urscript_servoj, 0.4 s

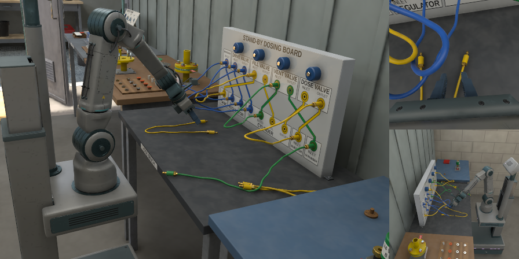R joints -10 5 14 130 -58 23 81, 511 120 58, 59 -8 -80, -13 -99 1, 29. Torso joints 330. Base. Camera -189 -1175 604, 44 82 -37, 89 -46 4
servoj([-0.1784, 0.0916, 0.2422, 2.2608, -1.0190, 0.4056, 1.4221])
rq_move(187)
set_torso([0.330])
set_base([0.000, 0.000, 0.0000])

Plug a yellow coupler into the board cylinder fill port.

servoj([-0.2182, 0.1856, 0.1575, 2.2161, -1.5151, 0.3355, 1.8192])
set_base([0.000, 0.000, 0.0003])
